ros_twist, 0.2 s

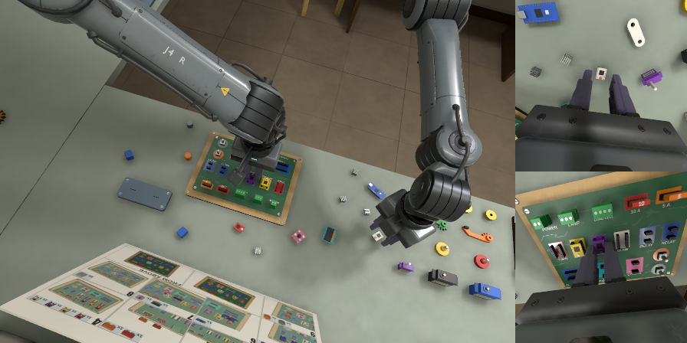R 264 5 34, 0 0 -100, 1 -100 0, 15. L 313 315 41, 1 0 -100, 70 72 0, 30. Base. Camera 595 62 703, -45 -6 -89, -29 95 8

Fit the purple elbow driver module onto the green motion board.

right_twist: {linear: {x: 0.000, y: 0.000, z: 0.000}, angular: {x: 0.00, y: 0.00, z: 0.00}}
right_gripper: {position: 0.000}
left_twist: {linear: {x: -0.001, y: 0.000, z: -0.012}, angular: {x: 0.00, y: 0.00, z: 0.00}}
left_gripper: {position: 0.030}
cmd_vel: {linear: {x: 0.000, y: 0.000}, angular: {z: 0.00}}
